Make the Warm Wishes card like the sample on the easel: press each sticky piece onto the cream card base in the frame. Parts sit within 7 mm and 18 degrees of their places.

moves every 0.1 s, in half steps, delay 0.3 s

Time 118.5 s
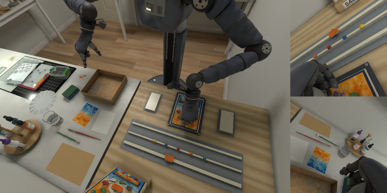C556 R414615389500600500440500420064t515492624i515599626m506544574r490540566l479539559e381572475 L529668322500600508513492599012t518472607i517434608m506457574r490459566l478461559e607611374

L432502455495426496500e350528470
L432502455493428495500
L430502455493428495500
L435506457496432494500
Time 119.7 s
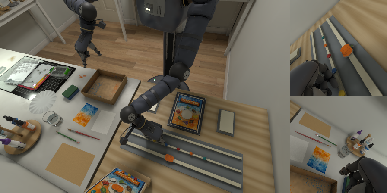C556 R413615389500600500440500420064t515492624i515599626m506544574r490540566l479539559e381572475 L492673297503600500406503535012t518472607i517434608m506457574r490459566l478461559e526621362

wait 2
L503500499t500496500i500505500
L504500500
Lt500496500
Li500505500
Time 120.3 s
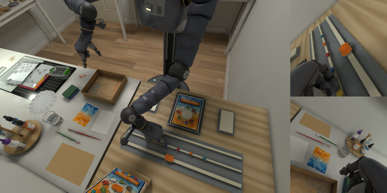C556 R413615389500600500440500420064t515492624i515599626m506544574r490540566l479539559e381572475 L492674297502600500406502535012t517472606i517434607m506457574r490459566l478461559e526621362

Lt500498500
Lt500498500i500505500
Lt500497500i501505500
Lt500501500i500505500
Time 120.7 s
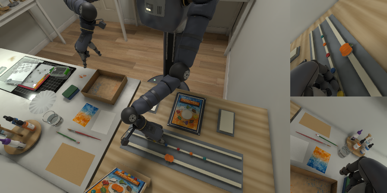C556 R413615389500600500440500420064t515492624i515599626m506544574r490540566l479539559e381572475 L492674297502600500406502535006t517468606i518438608m506457574r490459566l478461559e526621362

L501502498t500500499i500502499r500500499
L500502500t501497498i501503497m500500497r500500497l501500498
L498494499
L500486500t501495498i501504498m500500497r500500497l501500497
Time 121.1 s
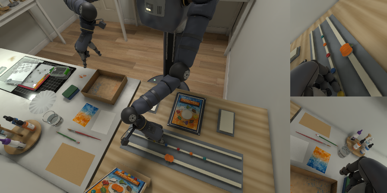C556 R413615389500600500440500420064t515492624i515599626m506544574r490540566l479539559e381572475 L493673297502600500406502535002t517466607i518442608m506457574r490459566l478461559e526621362

L508480507m500500497r500500497
L517480517m500500497l500500498
L532484534m500500497r500500497l500500498
L541488549e525554562
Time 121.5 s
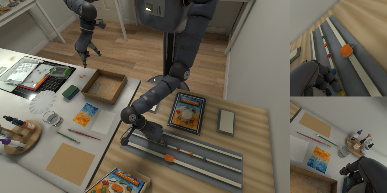C556 R413615389500600500440500420064t515492624i515599626m506544574r490540566l479539559e381572475 L492672297502600500406502535002t518466606i519443607m506457571r490459563l479461557e526621362

L552492559m500500497r500500497l500499498e501566604
L569496575e502564624
L582498587e521556625
L586500591m500499498r499499499l500499499e535544617
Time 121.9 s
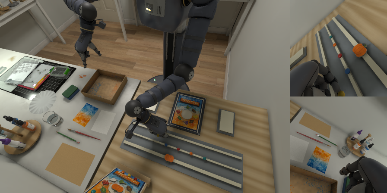C556 R413615389500600500440500420064t515492624i515599626m506544574r490540566l479539559e381572476 L497669302502600499407502536001t518466606i519443608m507457568r490460560l479461555e532628368

L586502591e545534608
L584502592e553524603
L582502591
L580502590
